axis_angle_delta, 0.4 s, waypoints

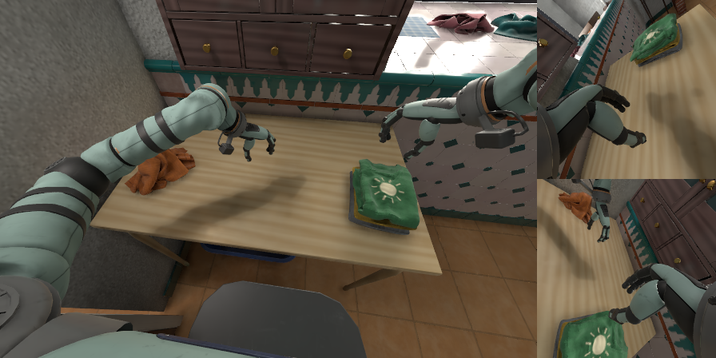R 437 -198 1090, 0 1 -100, 76 65 0, 41, tips 13 12 104, 17 66 105, 3 66 105. L 500 94 956, 0 0 -100, -56 83 0, 52, tips 13 -8 105, 18 -73 106, 4 -72 105. Base. Head 8 48. Camera 130 10 1368, 57 9 -82, 14 -99 -2

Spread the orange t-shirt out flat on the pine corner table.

right position: 0.0 0.0 0.0; gripper: 4.1; thumb: 0.0 0.0 0.0; index: 0.0 0.0 0.0; middle: 0.0 0.0 0.0
left position: 1.3 3.1 0.9; rotation: 0.01 -0.02 1.00 13.5; gripper: 3.7; thumb: 0.1 -0.7 0.0; index: 0.0 0.5 -0.1; middle: 0.0 0.3 0.0
base: 0.0 0.0 0.0
